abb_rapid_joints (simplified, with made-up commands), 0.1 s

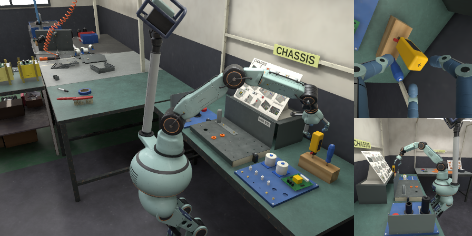R joints 37 36 64 32 54 -56, 606 -338 244, 49 7 -87, 86 9 50, 66, tips 0 -45 147, 34 19 146, -34 19 146. Torso joints 251. Base. Camera -599 -1187 961, 40 80 -45, 90 -44 0
MoveAbsJ [36.5,35.6,64.4,31.8,53.9,-56.2], v10, fine, tool0;
g_MoveTo 66.2;
Set_thumb [0.0,-45.2,146.8];
Set_index [33.9,19.4,146.2];
Set_middle [-33.9,19.5,146.4];
Set_torso [250.5];
Set_base [0.0,0.0,0.0];

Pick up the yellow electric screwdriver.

MoveAbsJ [36.4,35.6,64.7,32.0,53.3,-56.4], v30, fine, tool0;
g_MoveTo 66.5;
Set_thumb [0.0,-41.7,146.8];
Set_index [35.8,20.1,146.6];
Set_middle [-35.7,20.1,146.9];
Set_base [-0.1,0.0,0.0];
